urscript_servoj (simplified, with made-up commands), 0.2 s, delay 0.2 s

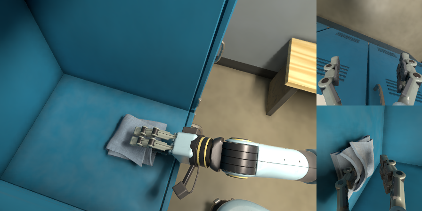R joints 1 -1 114 -24 -52 112, 555 -308 1058, 86 -31 -40, 38 -12 92, 44. L joints 23 0 77 0 -100 0, 501 241 879, 0 0 -100, 0 100 0, 104. Torso joints 583. Camera 540 -108 1636, -5 -46 -89, -100 4 3
right: servoj([0.0233, -0.0187, 1.9932, -0.4161, -0.9125, 1.9462])
right: rq_move(148)
left: servoj([0.4068, 0.0000, 1.3506, -0.0001, -1.7511, 0.0000])
left: rq_move(0)
set_torso([0.583])

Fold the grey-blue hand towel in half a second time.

right: servoj([0.0216, 0.0369, 2.0654, -0.3078, -1.0828, 1.9130])
